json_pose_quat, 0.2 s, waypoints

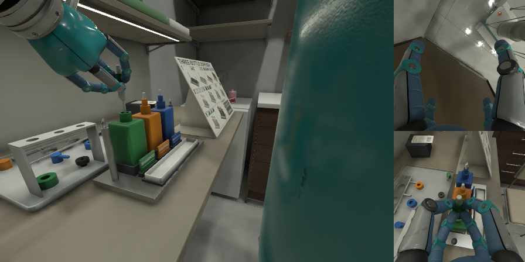R 406 -270 202, 26 -78 -57, -81 14 -56, 13, tips 0 -16 123, 14 0 123, 0 10 122, -11 0 122. L 358 397 277, 0 0 -100, 0 -100 0, 126, tips 0 73 123, 73 0 123, 0 -73 123, -73 0 123. Base. Head -60 20. Camera 124 -80 220, 47 -81 -35, -86 -51 0
{"right": {"position": [0.406, -0.270, 0.202], "rotation": [0.114, 0.476, -0.747, 0.449], "gripper": 0.013, "thumb": [0.000, -0.016, 0.123], "index": [0.014, 0.000, 0.123], "middle": [0.000, 0.010, 0.122], "ring": [-0.011, 0.000, 0.122]}, "left": {"position": [0.358, 0.397, 0.277], "rotation": [0.000, 1.000, -0.001, -0.001], "gripper": 0.126, "thumb": [0.000, 0.073, 0.123], "index": [0.073, 0.000, 0.123], "middle": [0.000, -0.073, 0.123], "ring": [-0.073, 0.000, 0.123]}, "base": [0.000, 0.000, 0.000], "head": [-1.039, 0.357]}

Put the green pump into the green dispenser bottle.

{"right": {"position": [0.406, -0.270, 0.180], "rotation": [0.113, 0.476, -0.748, 0.449], "gripper": 0.000, "thumb": [0.001, -0.007, 0.118], "index": [0.000, -0.004, 0.116], "middle": [0.004, 0.007, 0.120], "ring": [-0.010, -0.003, 0.122]}, "base": [0.000, 0.000, 0.001]}
